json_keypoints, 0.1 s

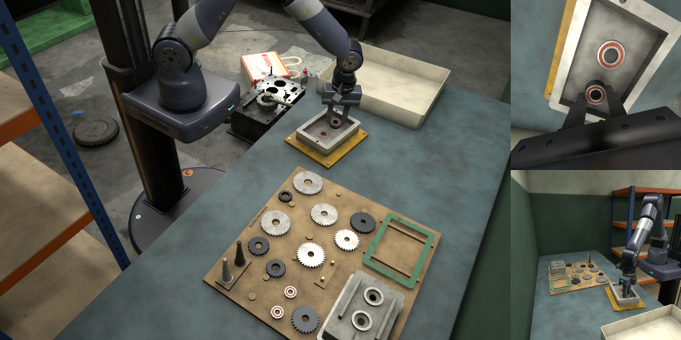R 479 239 57, 0 0 -100, -86 -51 0, 34. Base. Camera 800 -662 811, -39 56 -73, 82 58 0
{"arm": {"points": [479.4, 239.2, 177.5, 502.7, 253.0, 57.5, 456.3, 225.8, 57.4]}, "base": [0.0, 0.0, 0.000]}

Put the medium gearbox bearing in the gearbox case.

{"arm": {"points": [480.9, 235.7, 183.6, 489.5, 241.0, 63.6, 472.3, 230.9, 63.6]}, "base": [0.0, -0.1, 0.000]}
